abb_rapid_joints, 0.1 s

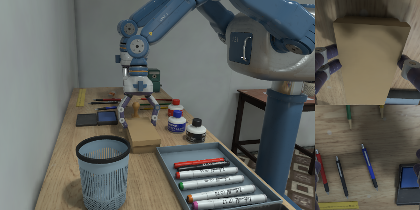R joints 129 -17 75 12 -53 -82, 623 -98 95, 0 -1 -100, 3 100 -1, 126, tips 0 -75 146, 12 74 147, -12 74 147. L joints 124 -12 78 -6 -46 14, 620 181 44, 1 20 -98, -100 1 -1, 75, tips 0 49 146, 12 -44 147, -12 -44 147. Torso joints 671. Camera 749 893 330, -25 -92 -30, -97 25 4
T_ROB_R: MoveAbsJ [129.2,-17.4,74.6,12.3,-52.7,-82.2], vmax, fine, tool0;
T_ROB_R: g_MoveTo 126.1;
T_ROB_R: Set_thumb [0.0,-74.9,145.6];
T_ROB_R: Set_index [11.5,73.7,146.7];
T_ROB_R: Set_middle [-11.5,73.7,146.7];
T_ROB_L: MoveAbsJ [124.1,-12.4,77.9,-6.4,-46.0,14.4], vmax, fine, tool0;
T_ROB_L: g_MoveTo 75.3;
T_ROB_L: Set_thumb [0.0,48.7,145.6];
T_ROB_L: Set_index [11.5,-43.6,146.5];
T_ROB_L: Set_middle [-11.5,-43.7,146.8];
Set_torso [670.7];

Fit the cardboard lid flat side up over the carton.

T_ROB_R: MoveAbsJ [129.1,-17.4,74.6,12.3,-52.7,-82.2], vmax, fine, tool0;
T_ROB_R: Set_index [11.5,73.6,146.8];
T_ROB_R: Set_middle [-11.5,73.6,146.8];
T_ROB_L: MoveAbsJ [124.1,-12.4,77.8,-6.5,-46.1,14.4], vmax, fine, tool0;
T_ROB_L: g_MoveTo 74.1;
T_ROB_L: Set_thumb [0.0,49.7,145.6];
T_ROB_L: Set_index [11.5,-44.6,146.5];
T_ROB_L: Set_middle [-11.5,-44.7,146.8];
